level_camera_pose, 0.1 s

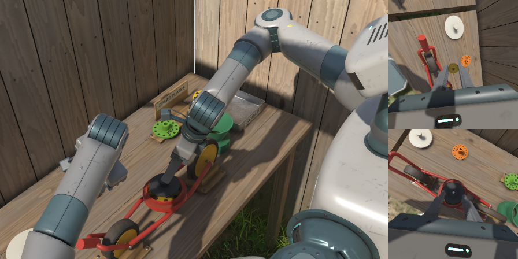R -71 889 864, -38 92 12, 30 0 95, 56. L -251 814 742, -29 91 30, -66 -42 63, 31. Base. Camera 1087, 0 65 76, 100 0 0
R482722466462592512530500595056 L437703435471591530434458563031 B500500500

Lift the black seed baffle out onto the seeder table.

R479730467461591512530500595056 L437703436471591530434458563000
